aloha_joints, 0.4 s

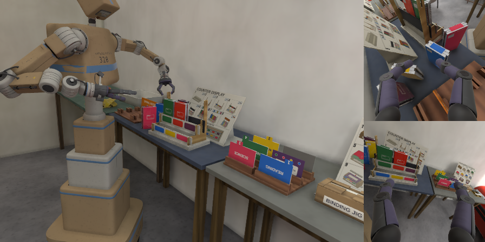R joints -48 30 42 139 -40 10 115, 305 -306 288, 81 55 -20, 58 -74 35, 126, tips 0 -74 146, 0 74 147. L joints 80 81 -108 94 -30 40 122, 365 361 193, 26 -75 -60, -97 -22 -15, 49, tips 0 33 146, 0 -33 146. Torso joints 587. Base. Camera 668 -1398 506, -10 96 -28, 99 12 5
[1.403, 1.421, -1.883, 1.643, -0.516, 0.702, 2.129, 0.39, 0.000, 0.033, 0.146, 0.000, -0.033, 0.146, -0.831, 0.524, 0.729, 2.425, -0.702, 0.181, 2.015, 1.00, 0.000, -0.074, 0.146, 0.000, 0.074, 0.147, 0.587, 0.000, 0.000, 0.000]

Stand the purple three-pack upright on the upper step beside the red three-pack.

[1.289, 1.463, -1.857, 1.578, -0.305, 0.636, 2.390, 0.39, 0.000, 0.033, 0.146, 0.000, -0.033, 0.147, -0.831, 0.524, 0.729, 2.425, -0.702, 0.181, 2.015, 1.00, 0.000, -0.074, 0.146, 0.000, 0.074, 0.147, 0.587, 0.000, 0.000, 0.000]
